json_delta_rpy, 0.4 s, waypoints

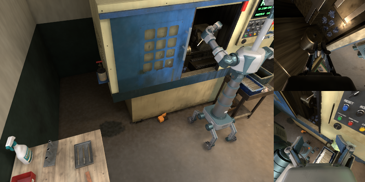R 182 -316 704, 66 50 -56, 61 -79 1, 96. L 603 59 538, 37 37 -85, -62 -59 -52, 10. Base. Camera -961 1389 1481, 69 -21 -69, -30 -95 -1

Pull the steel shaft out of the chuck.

{"right": {"position": {"x": -0.2, "y": 0.1, "z": 0.1}, "rotation": {"roll": -0.1, "pitch": 0.0, "yaw": -0.1}}, "left": {"position": {"x": -91.8, "y": 54.8, "z": 106.3}, "rotation": {"roll": -13.4, "pitch": -11.2, "yaw": 18.2}, "grip": 0.01}, "base": {"forward": 0.0, "left": -0.1, "turn_left": 0.0}}
